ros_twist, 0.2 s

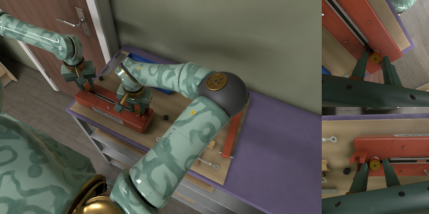R 410 -78 101, 0 0 -100, -20 98 0, 30. L 411 162 100, -1 0 -100, -64 77 0, 30. Base. Camera 101 -322 739, 48 23 -85, 44 -90 1

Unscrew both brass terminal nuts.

right_twist: {linear: {x: 0.000, y: 0.000, z: 0.000}, angular: {x: 0.00, y: 0.00, z: 0.00}}
right_gripper: {position: 0.036}
left_twist: {linear: {x: 0.000, y: 0.000, z: 0.000}, angular: {x: 0.00, y: 0.00, z: 0.00}}
left_gripper: {position: 0.035}
cmd_vel: {linear: {x: 0.000, y: 0.000}, angular: {z: 0.00}}
